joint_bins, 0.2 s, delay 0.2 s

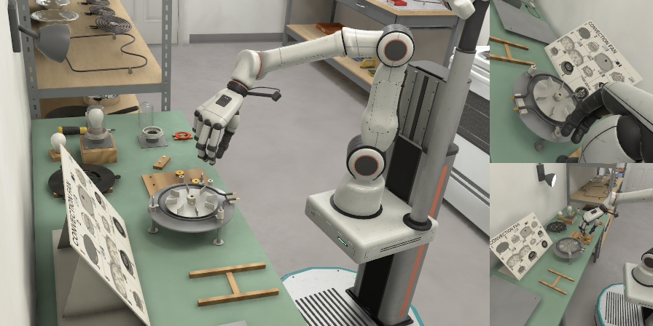R joints 39 -8 120 31 64 -110, 502 -165 151, 15 -2 -99, 87 47 12, 29, tips 21 41 176, 34 92 178, 9 92 178, -14 57 94, -30 55 85. Torso joints 385. Base. Camera 1146 1112 919, -44 -76 -48, -88 47 8

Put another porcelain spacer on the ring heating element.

132 143 125 126 127 124 55 128 128 128 128 128 128 128 128 128 128 128 128 128 128 128 128 128 128 128
